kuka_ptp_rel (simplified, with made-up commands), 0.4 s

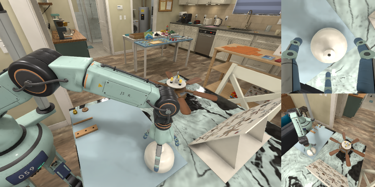R joints -29 50 56 -4 67 45, 565 319 82, 1 1 -100, 97 -25 0, 142, tips 0 -82 147, 71 41 146, -71 41 147. Torso joints 282. Base. Camera 652 17 574, -42 71 -57, 86 51 0

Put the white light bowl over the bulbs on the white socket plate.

PTP_REL {A1 0.11, A2 2.66, A3 0.49, A4 -0.08, A5 -3.16, A6 0.11}
